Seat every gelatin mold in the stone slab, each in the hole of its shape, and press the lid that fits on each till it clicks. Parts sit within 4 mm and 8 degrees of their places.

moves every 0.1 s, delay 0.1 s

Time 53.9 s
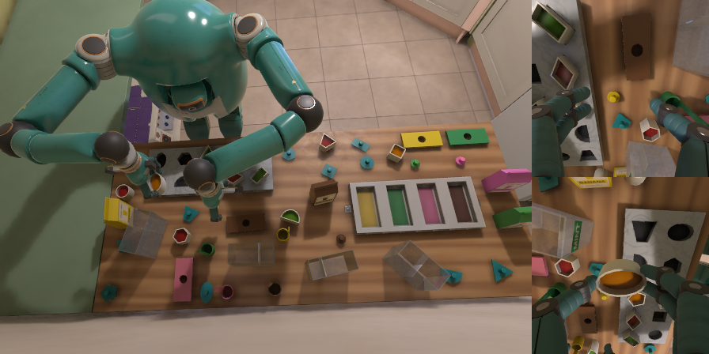C569 R397706330500600500490500599051t500465645i512532647m488533646e326661347 L445711314500600500491500400073t500545645i512456646m488456647e509662354

B466488431
B470489439
B475491449
B481493461
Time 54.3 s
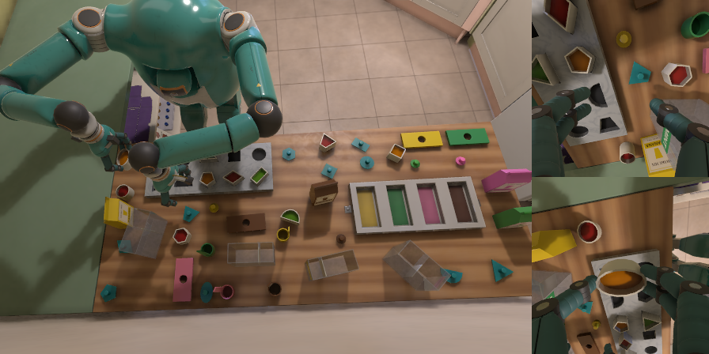C569 R370705352501600500510500599051t500465645i512532647m488533646e303661383 L413711326500600500470500405073t500545645i512456646m488456647e484662351

B488496475
B495498489
hold
hold
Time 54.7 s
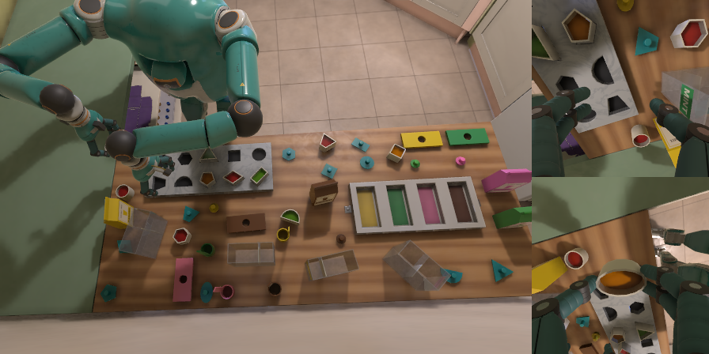C569 R360705362500600500519500598051t500465645i512532647m488533646e297661398 L401711333500600499462500407073t500545645i512456646m488456647e474662352

hold
hold
hold
hold
